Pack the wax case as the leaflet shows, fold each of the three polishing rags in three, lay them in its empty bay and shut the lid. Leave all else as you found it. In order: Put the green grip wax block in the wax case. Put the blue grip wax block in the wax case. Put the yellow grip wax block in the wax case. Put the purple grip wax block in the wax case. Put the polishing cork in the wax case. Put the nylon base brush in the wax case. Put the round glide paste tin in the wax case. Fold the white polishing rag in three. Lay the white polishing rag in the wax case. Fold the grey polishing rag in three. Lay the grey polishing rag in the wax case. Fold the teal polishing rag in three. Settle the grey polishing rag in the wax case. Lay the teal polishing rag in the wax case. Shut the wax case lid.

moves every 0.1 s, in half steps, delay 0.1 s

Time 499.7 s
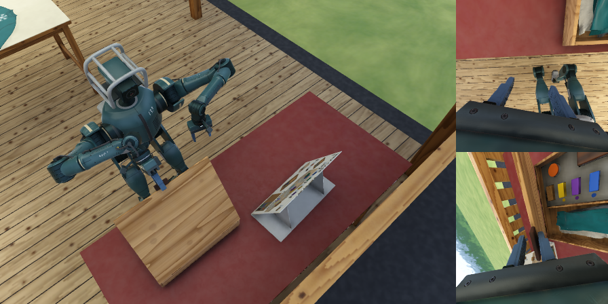C555 R431779402544573447453569556025e337761413 L460828499500600500408500460071e491777567

R531500489498496499500 B489504488
R528500492498496499500 B490503489
R523500493500496500500 B492502490
R521500494 B493502492
R517500493501498498500 B494502494
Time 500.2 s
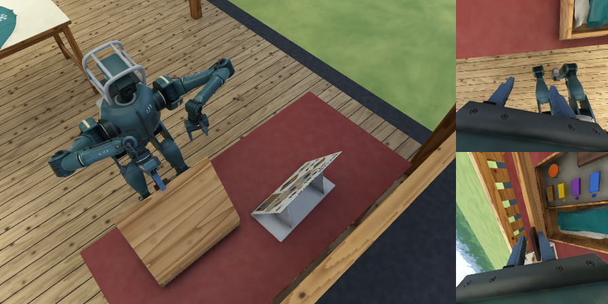C555 R431779402544573447453569556025e335761420 L456828500500600500407500464071e490777567

R514500494499498497500 B495502495
R509500497 B497501496
R507500498500498500500
R503500499
Re499494504
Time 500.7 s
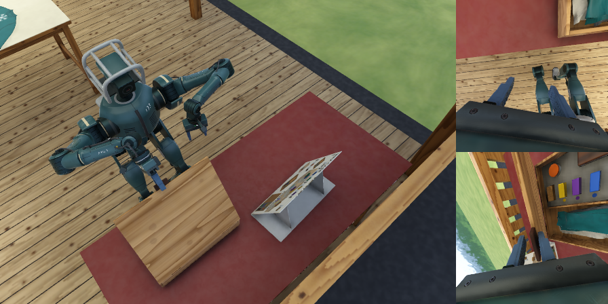C555 R431779402544572447454569556025e335762422 L455828501500600500406500466071e490777567

hold
hold
R499502502
R498504506
R496504507
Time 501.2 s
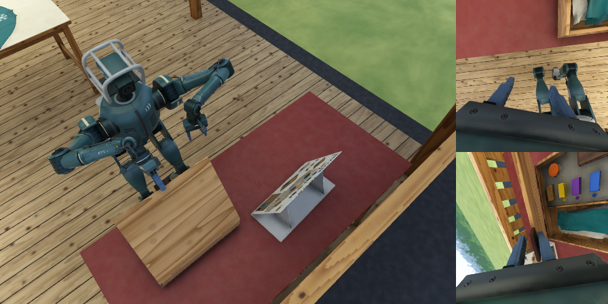C555 R431780402544573447453569556025e334761423 L455828501500600500406500466071e490777567

R493506508
R490508512502500501500
R488510513
R486512517
R486516519501500503500
